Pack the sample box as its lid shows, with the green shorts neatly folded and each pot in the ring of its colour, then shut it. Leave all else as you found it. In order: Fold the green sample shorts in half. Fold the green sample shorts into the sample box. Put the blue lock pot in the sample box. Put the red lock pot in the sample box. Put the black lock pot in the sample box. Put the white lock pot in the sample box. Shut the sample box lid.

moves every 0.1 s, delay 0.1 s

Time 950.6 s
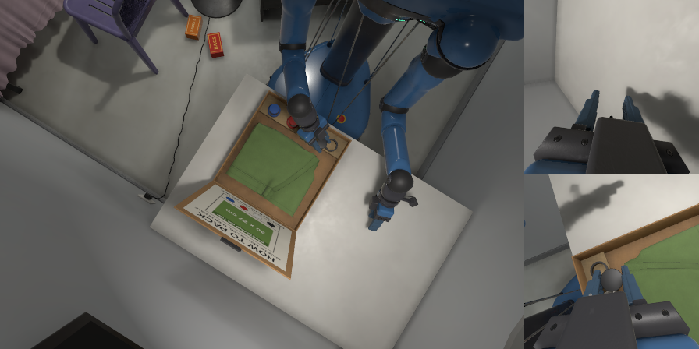C588 R559830288546580461435500424035e527828377 L600834219486578439519563575043e617828324

R518511503500493499500
R512516502500496499500
R508518502500497500500
R505516501
R503511500500499500500
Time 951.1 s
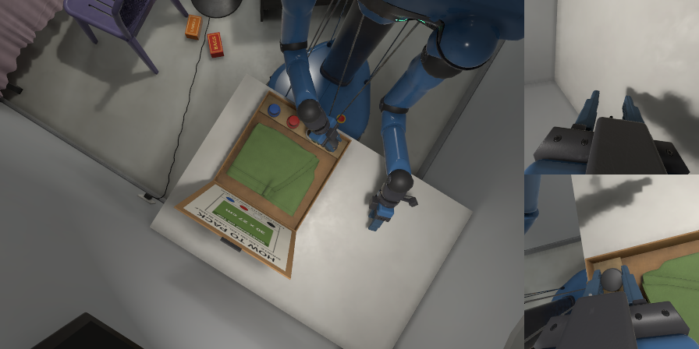C588 R567838290550580466443500418035e527828380 L600834219486578439519563575043e617828324

R502507500
hold
hold
hold
R500501500
R500503500
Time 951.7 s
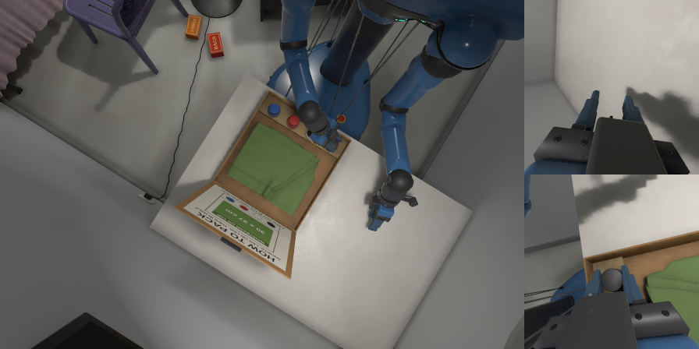C588 R568841290550580466444500417035e527828381 L600834219486578439519563575043e617828324

R500503500
R500503500
R500503500
R500504500
R500504500
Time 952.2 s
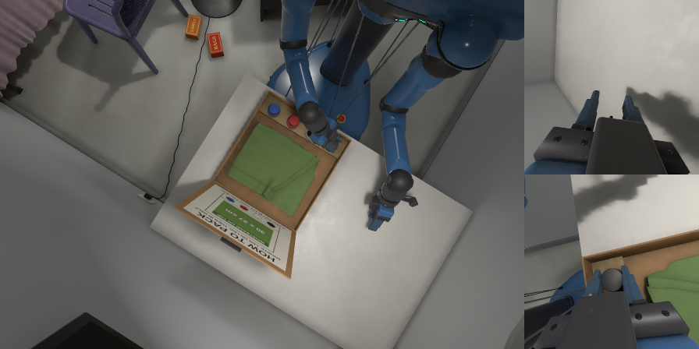C588 R568842290550580466444500417035e527828381 L600834219486578439519563575043e617828324

R500503500
R500503500
R500503500
R500503500
R500503500
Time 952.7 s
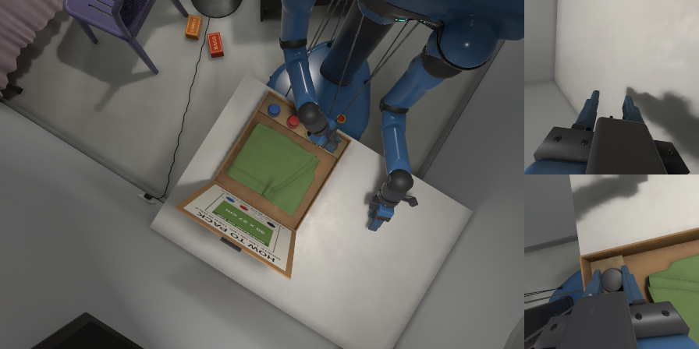C588 R568845289550580466444500417035e527828382 L600834219486578439519563575043e617828324

R500504501
R500504501
hold
R500500500
hold
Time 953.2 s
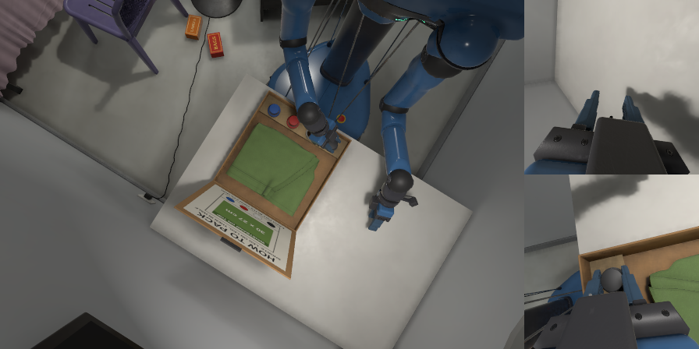C588 R568846290550579466444500417035e527828383 L600834220486578439519563575043e617828324

R500500500500500500497
hold
hold
hold
R500500500500500500508
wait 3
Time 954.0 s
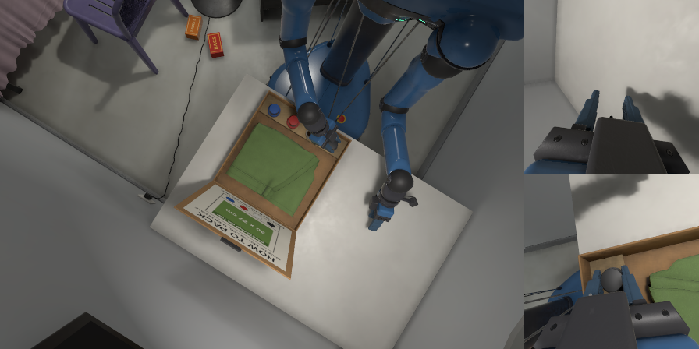C588 R568846290550580466444500417035e527828383 L600834219486578439519563575043e617828324

hold
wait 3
R500497500 L500498500
R500491500e500492500 L500492500e500492500
R500483500e500483500 L500483500e500483500
R500477500e500478500 L500477500e500478499
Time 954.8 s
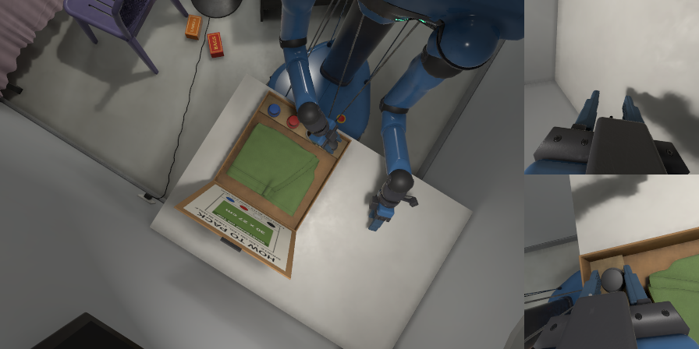C588 R568843289550579466444500417043e527825383 L600831219486578439519563575043e617824324

R500474501e500479498 L500474501e500478498
R500476501e500479499 L500475501e500479498
R500479500e500480500 L500478500e500480499
R500481500e500480500 L500481500e500480500
R500482500e500480500 L500483500e500480502
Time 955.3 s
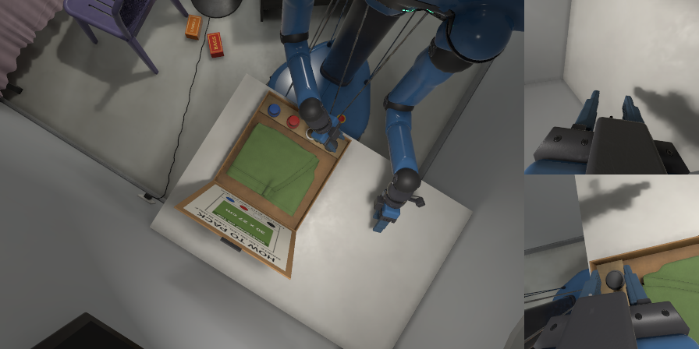C588 R568830290550580466444500417043e527813382 L600818219486578439519563575043e617813323

R500487500e500480502 L500487500e501481504
R500494500
hold
R500500500
hold
